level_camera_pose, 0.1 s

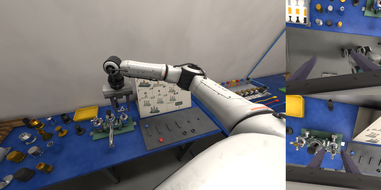R -115 410 357, 0 100 0, 96 0 27, 58. L -436 260 -48, 0 100 0, 87 0 50, 128. Base. Head -30 40. Camera 571, 0 64 77, 100 0 0
R471602339500600500596500527058 L391565238500600500587500550128 B500500500 E500500

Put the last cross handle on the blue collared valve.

R471604339500600500596500527052 E501500
